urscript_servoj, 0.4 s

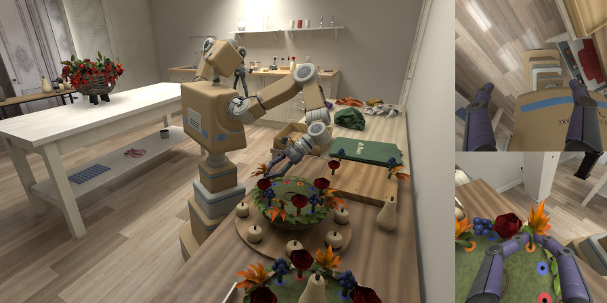R joints 133 30 105 111 -10 53 16, -69 -583 171, -77 23 -60, 29 96 0, 1, tips 0 -9 145, 0 9 145. L joints 153 17 -93 110 -82 60 -84, 251 130 315, 0 0 -100, 0 -100 0, 126, tips 0 75 146, 0 -74 147. Torso joints 433. Base. Camera -580 -1238 648, 43 80 -42, 87 -48 -4
servoj([2.3174, 0.5179, 1.8287, 1.9382, -0.1830, 0.9275, 0.2873]) # right
rq_move(253) # right
set_thumb([0.000, -0.009, 0.145]) # right
set_index([0.000, 0.009, 0.145]) # right
servoj([2.6788, 0.2954, -1.6293, 1.9185, -1.4230, 1.0446, -1.4649]) # left
rq_move(0) # left
set_thumb([0.000, 0.075, 0.146]) # left
set_index([0.000, -0.074, 0.147]) # left
set_torso([0.433])
set_base([0.000, 0.000, 0.0000])

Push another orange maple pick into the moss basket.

servoj([2.3297, 0.5628, 1.8600, 1.9235, -0.2139, 0.9101, 0.3066]) # right
rq_move(255) # right
set_thumb([0.000, 0.001, 0.140]) # right
set_index([0.000, -0.007, 0.137]) # right
servoj([2.6789, 0.2949, -1.6299, 1.9177, -1.4232, 1.0446, -1.4658]) # left
